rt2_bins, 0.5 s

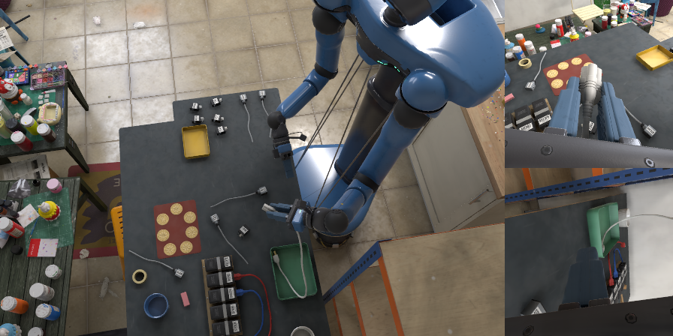R 376 48 133, 26 87 -42, 12 40 91, 0. L 564 193 349, 58 -71 -40, -81 -55 -20, 23. Base. Camera 877 561 1781, -22 -34 -91, -85 53 0

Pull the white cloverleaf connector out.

0 128 128 128 128 128 128 252 74 123 76 145 142 130 255 128 128 128
